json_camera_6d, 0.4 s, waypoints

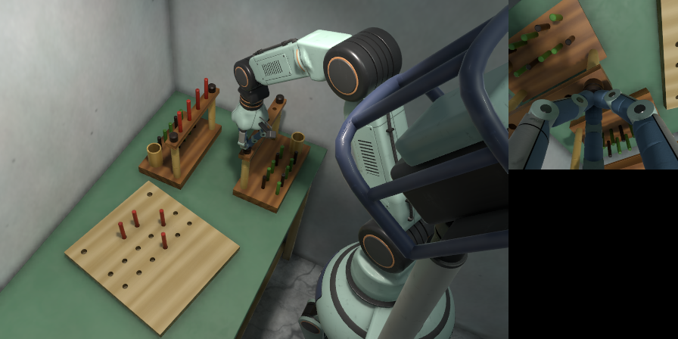R -18 -75 1296, -7 61 79, -99 3 -11, 0, tips 0 -6 147, 6 4 147, -6 4 147. Camera 1207, 7 -62 -78
{"arm": {"position": [-0.018, -0.075, 1.296], "rotation": [0.091, 0.790, -0.606, -0.993, 0.028, -0.114], "gripper": 0.000, "thumb": [0.000, -0.006, 0.147], "index": [0.006, 0.004, 0.147], "middle": [-0.006, 0.004, 0.147]}}

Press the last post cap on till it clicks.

{"arm": {"position": [-0.019, -0.077, 1.291], "rotation": [0.092, 0.785, -0.613, -0.993, 0.030, -0.110], "gripper": 0.000, "thumb": [0.000, -0.008, 0.145], "index": [0.005, 0.003, 0.143], "middle": [-0.004, 0.002, 0.143]}}
